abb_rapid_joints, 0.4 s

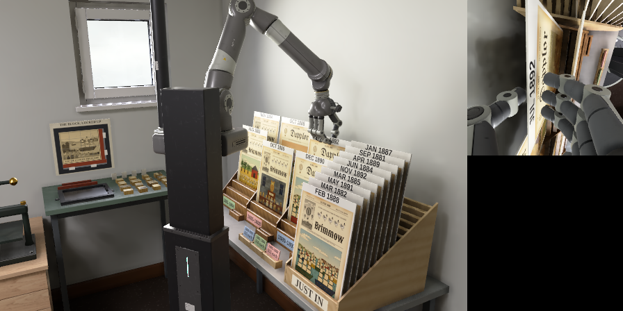R joints -2 22 -58 124 22 48 120, 368 -339 488, 12 -7 -99, -85 51 -14, 24, tips 0 -43 175, 30 6 174, 0 5 175, -30 5 175. Torso joints 991. Base. Camera -1248 -909 820, 82 52 -23, 53 -85 -3
MoveAbsJ [-1.7,22.4,-57.9,124.2,22.0,47.7,120.0], vmax, fine, tool0;
g_MoveTo 24.2;
Set_thumb [0.0,-43.0,174.8];
Set_index [30.3,5.8,174.2];
Set_middle [0.0,4.5,174.7];
Set_ring [-30.3,4.6,174.6];
Set_torso [991.1];
Set_base [0.0,0.0,0.0];

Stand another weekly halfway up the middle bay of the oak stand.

MoveAbsJ [-1.5,22.5,-57.7,124.2,22.2,47.6,119.9], vmax, fine, tool0;
g_MoveTo 17.6;
Set_thumb [0.0,-38.7,176.0];
Set_index [30.3,2.4,173.0];
Set_middle [0.0,2.1,172.5];
Set_ring [-30.3,2.5,173.4];
